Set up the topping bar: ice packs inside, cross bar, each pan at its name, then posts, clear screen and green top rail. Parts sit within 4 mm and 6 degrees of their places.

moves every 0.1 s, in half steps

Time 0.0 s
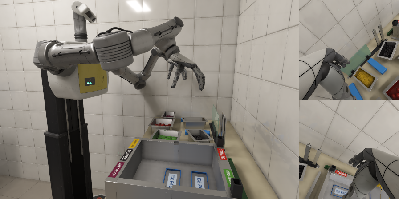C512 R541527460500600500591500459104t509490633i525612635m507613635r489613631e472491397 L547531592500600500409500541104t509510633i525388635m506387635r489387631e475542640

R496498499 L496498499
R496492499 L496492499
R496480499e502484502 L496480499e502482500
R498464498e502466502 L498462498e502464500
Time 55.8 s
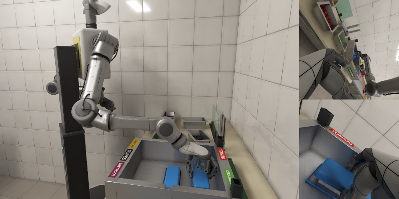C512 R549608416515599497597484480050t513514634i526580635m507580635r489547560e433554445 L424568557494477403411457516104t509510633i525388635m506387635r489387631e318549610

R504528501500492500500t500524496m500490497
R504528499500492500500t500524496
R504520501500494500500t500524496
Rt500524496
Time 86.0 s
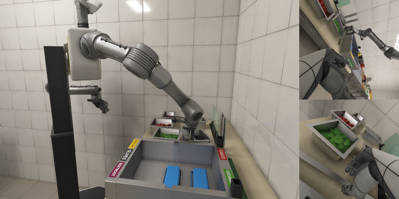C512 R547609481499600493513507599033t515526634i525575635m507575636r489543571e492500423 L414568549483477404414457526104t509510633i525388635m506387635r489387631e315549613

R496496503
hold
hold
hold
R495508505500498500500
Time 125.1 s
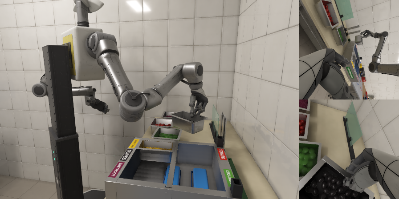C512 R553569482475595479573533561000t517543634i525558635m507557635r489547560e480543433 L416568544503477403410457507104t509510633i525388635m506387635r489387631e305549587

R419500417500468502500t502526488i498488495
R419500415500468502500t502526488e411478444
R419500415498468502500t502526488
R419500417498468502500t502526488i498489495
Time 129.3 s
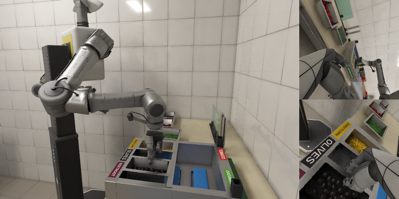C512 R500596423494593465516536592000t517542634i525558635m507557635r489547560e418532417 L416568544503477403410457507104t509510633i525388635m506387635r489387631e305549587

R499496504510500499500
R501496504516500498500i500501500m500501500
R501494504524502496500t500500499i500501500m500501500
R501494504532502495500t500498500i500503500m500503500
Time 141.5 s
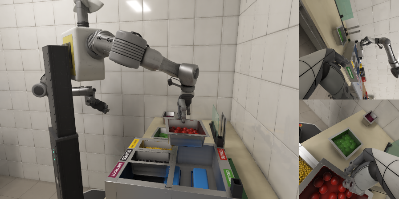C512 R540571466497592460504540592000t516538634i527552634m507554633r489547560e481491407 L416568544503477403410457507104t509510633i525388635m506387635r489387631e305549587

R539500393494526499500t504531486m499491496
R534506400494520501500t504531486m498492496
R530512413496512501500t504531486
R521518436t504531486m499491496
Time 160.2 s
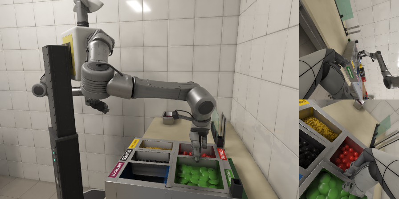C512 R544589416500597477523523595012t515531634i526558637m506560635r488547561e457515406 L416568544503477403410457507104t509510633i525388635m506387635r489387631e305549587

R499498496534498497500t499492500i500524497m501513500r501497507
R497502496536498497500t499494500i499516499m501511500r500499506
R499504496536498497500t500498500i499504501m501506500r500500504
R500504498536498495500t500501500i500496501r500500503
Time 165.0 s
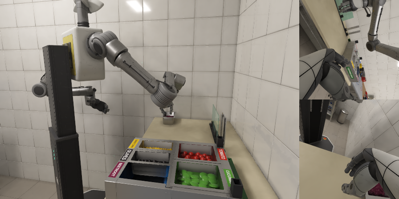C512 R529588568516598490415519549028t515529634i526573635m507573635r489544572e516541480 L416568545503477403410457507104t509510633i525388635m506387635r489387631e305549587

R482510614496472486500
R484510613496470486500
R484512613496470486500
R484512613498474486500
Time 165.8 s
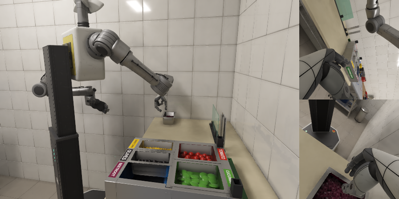C512 R525595613533594492408534519028t515529634i526573635m507573635r489544572e516536529 L416568545503476403410457507104t509510633i525388635m506387635r489387631e305549587

R493516548
R496514525
R499508508
hold
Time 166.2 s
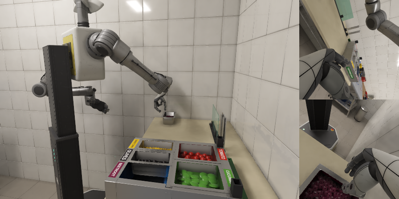C512 R524597619533594492408534519028t515529634i526573635m507573635r489544572e513534537 L416568545503476403410457507104t509510633i525388635m506387635r489387631e305549587

hold
hold
hold
R499498496
R499498494
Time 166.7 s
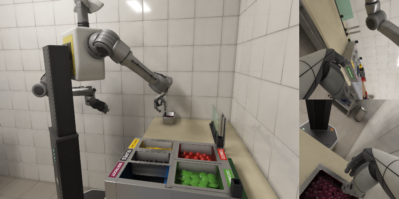C512 R524597618533594493408534520028t515529634i526573635m507573635r489544572e513534537 L416568545503476403410457507104t509510633i525388635m506387635r489387631e305549587

hold
R499500496
hold
hold
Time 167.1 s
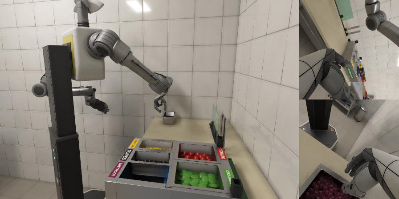C512 R524597618533594493408534520028t515529634i526573635m507573635r489544572e513535537 L416568545503476403410457507104t509510633i525388635m506387635r489387631e305549587

R499508496
R501520494
R501530494
R501534496t500502500i500498500m500498500
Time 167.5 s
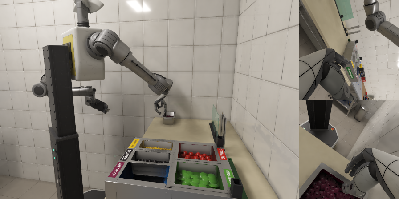C512 R524602618533594492408534520028t515529634i526573635m507573635r489544572e512536537 L416568545503476403410457507104t509510633i525388635m506387635r489387631e305549587

R499532496t501505500i500495500m500495500
R499524496i500495500m500495500
R500514498502498500500t501504500i500495500m500495500
R500508498t501504500i500495500m500495500
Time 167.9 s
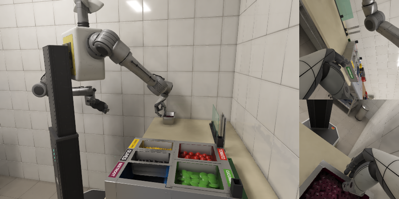C512 R525607617533594493408534519017t516534634i526567636m507567635r489544572e511537537 L416568545503476403410457507104t509510633i525388635m506387635r489387631e305549587

R500502498t500499500i500495500m500495500
R502498498t500499500i500495500m500495500
R504498497i500495500m500495500
Ri500494500m500495500
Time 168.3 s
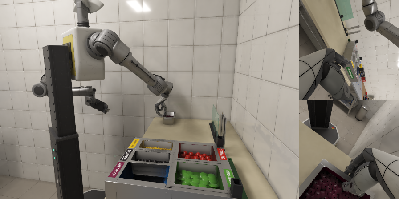C512 R525607617533594493408534519011t516533634i526561636m507560636r489544572e511537537 L416568545503476403410457507104t509510633i525388635m506387635r489387631e305549587

R502498498i500494500m500495500
Rt500504499i500498499m500499499
Rt501514497i499495498m500495498r500500498
Rt501504500i500499500m500497500r500499500
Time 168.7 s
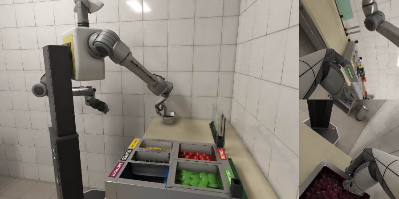C512 R526607617533594493408534519001t517538634i526556635m507556634r489544571e511537537 L416568545503476403410457507104t509510633i525388635m506387635r489387631e305549587

Rt500499500m500501500
Rt500509497i498494498m500497498r500500499
Rt502521492i497489495m499492495r500500497
Rt503526489i496487493m499489494r500500497
R500494498t502524490r500500497
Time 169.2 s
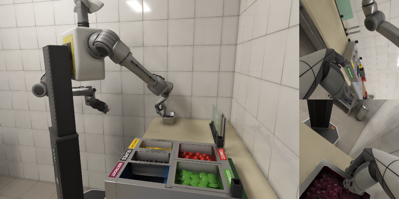C512 R525608617533594493408534519000t517540633i525555635m507555634r489543569e511537537 L416568545503476403410457507104t509510633i525388635m506387635r489387631e305549587

R499480496t502524490i497487494m499489494r500500497
R501460494t502524490r500500497
R502434486500504500500t502525490i498488495r500501497
R502414475500506500500t502525490r500501497
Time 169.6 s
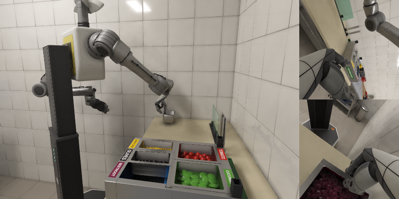C512 R526601616533594493408533520000t517539633i525554634m508555634r489543565e513536535 L416568545503476403410457507104t509510633i525388635m506387635r489387631e305549587

R504402457498512498500t502525490r500501497
R507402440498516498500t502525490r500501497
R511414422498520500500t502525489
R511428409500524500500t502525489i498489495r500501499e522506416
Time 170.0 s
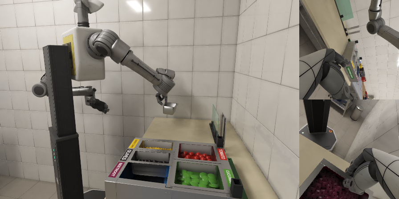C512 R527582605532594490410533529000t517539633i524554634m508555634r489545561e520534522 L416568545503476403410457507104t509510633i525388635m506387635r489387631e305549587

R511440399498526500500t502525489r500502499
R509450396498526500500t502525489e521492398
R508460392498526500500t502525490i498490496e526478389
R508468390498528500500t502525490e516480387
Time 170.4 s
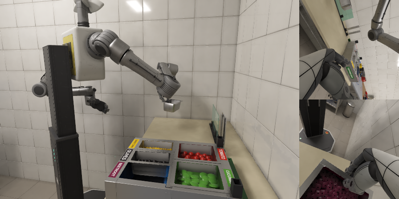C512 R529572584530594485417533545000t517540633i525554634m508555634r489547560e525533500 L416568545503477403410457507104t509510633i525388635m506387635r489387631e305549587

R505476386498528500500t502525490m497488493
R503480386498526500500t502525489
R501484385498526500500t502525489
R501484385498526500500t502526489m502490495
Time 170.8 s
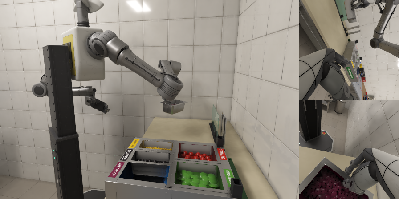C512 R530568564526594480425533558000t517539634i526554635m503554633r489547560e523531476 L416568545503477403410457507104t509510633i525388635m506387635r489387631e305549587

R499488385498526500500t502526489m503491495
R497490387498526500500t501526489
R493492386498526500500t501525489m501490494e455474389
R491492386498526500500t501525489e447470391
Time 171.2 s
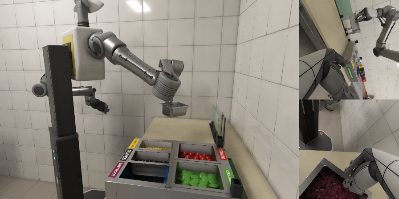C512 R530566537521595476439532572000t517539634i526554635m505554634r489547560e515526452 L416568545503477403410457507104t509510633i525388635m506387635r489387631e305549587

R489494386496526501500t501525489
R488494389496526501500t501525489
R486494389498526498500t501525489i496489495m501490495
R484494389498526498500t501525489e421450405
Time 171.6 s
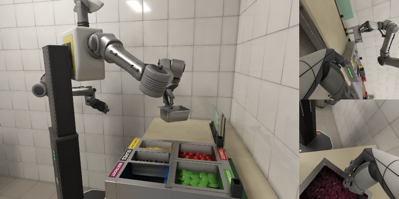C512 R528565514516595472453532582000t517539634i526554635m505554634r489547560e502517429 L416568544503477403410457507104t509510633i525388635m506387635r489387631e305549587

R479494388498526500500t500525489e412452412
R478494390498526500500t500525489e408456423
R476494390496526501500t500525489e401464432
R474496391496524501500t500525489
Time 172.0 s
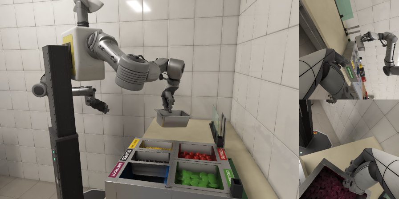C512 R524565490510595470469531590000t517539634i526554635m508554634r489547560e482508412 L416568544503477403410457507104t509510633i525388635m506387635r489387631e305549587

R472496391496524501500t500525489
R472496391498526498500t500525489e385492460
R470498391498526498500t500525489e381512473
R466500392496526501500t500525489e384510481
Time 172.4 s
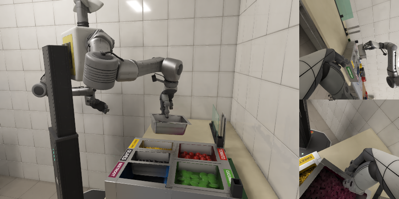C512 R518564467505595469486531594000t517539634i526554635m508554634r489547560e458507403 L416568544503477403410457507104t509510633i525388635m506387635r489387631e305549587

R464500392496526501500t500525489i497490495
R464500392496526501500t500525489e396496493
R464502394496526501500t501525489e400530511
R462506394496526501500t501525489i497490496e406552524
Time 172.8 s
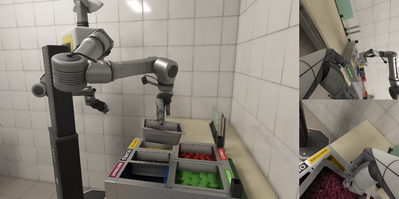C512 R511565445499595468503532595000t517539634i526554634m508554634r489547560e435509403 L416568544503477403410457507104t509510633i525388635m506387635r489387631e305549587

R460510397498522500500t501525489e418562534
R458514397498520502500t501525489e429540529
R459518401498516502500t501525490m498489494e442520521
R460524409496510503500t501525489e455530525
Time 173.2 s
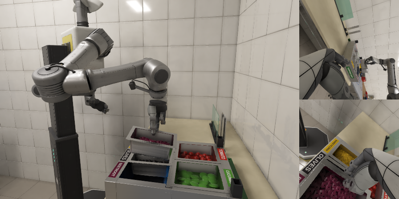C512 R503567423494595469517531593000t517539634i526554635m508554634r489547560e419517408 L416568544503477403410457507104t509510633i525388635m506387635r489387631e305549587

R467530430t501525489i496491496e469534525
R477532455498502500500t501526489
R489530477t501526489
R495524491t501526489
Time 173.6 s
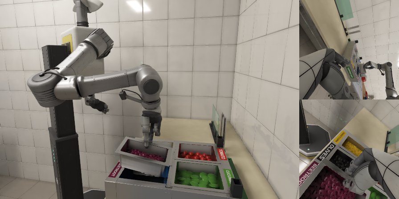C512 R497574410494595469520532593000t517539634i524554635m509554634r489547560e414522412 L416568544503477403410457507104t509510633i525388635m506387635r489387631e305549587

R498512500t501526489
Rt501526489m496489493
Rt501526489
Rt501525489
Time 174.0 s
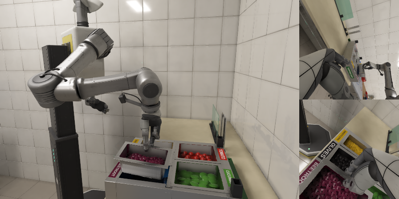C512 R497576410493595469519532593000t517539634i524555635m504553633r489547560e414522412 L416568544503477403410457507104t509510633i525388635m506387635r489387631e305549587

R501496504498500502500t501525489i498489495m502491496
Rt500526489m503492496
R501504506500498498500t500525489
R499518508505494493500t500525489
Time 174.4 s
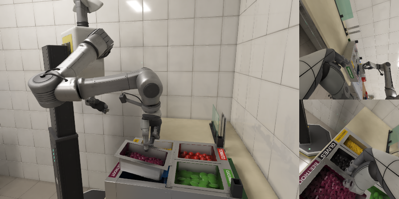C512 R497576410493595469519532593000t517539634i525554635m506554634r489547560e414522412 L416568544503477403410457507104t509510633i525388635m506387635r489387631e305549587

R495532509513490490500t500525489
R495544505516486487500t500525489m500490494
R496546503514488488500t500525489
R498542502t500525489
